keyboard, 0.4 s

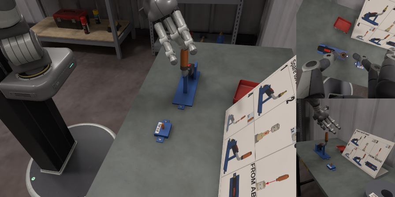R 79 353 648, 49 87 -8, -7 -6 -100, 45, tips 0 -35 175, 30 121 160, 0 33 178, -30 121 160. Camera 629, -6 68 73, 100 9 0

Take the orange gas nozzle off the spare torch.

> d1 f17 w2 x9 thumb 0 4 -1 index 0 -2 1 middle 0 -8 -2 ring 0 -2 1
